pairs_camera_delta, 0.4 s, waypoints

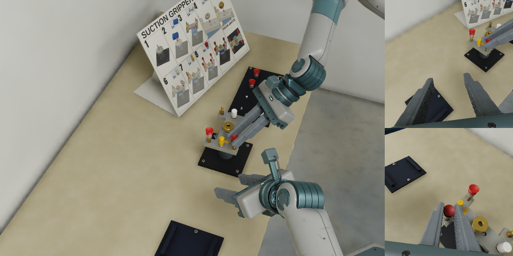R 115 29 1383, -67 64 37, -33 -71 63, 20. L 90 134 1182, -42 0 91, 83 -42 38, 58. Base. Camera 2062, 1 -67 -75

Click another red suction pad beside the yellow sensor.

R: position x=+1 y=-1 z=-1 rotation rx=+0.1 ry=-0.3 rz=+0.2 grip=+10 | L: position x=+1 y=+0 z=+0 rotation rx=+0.0 ry=+0.0 rz=+0.0 | base forward=+0 left=+0 turn_left=+0.0
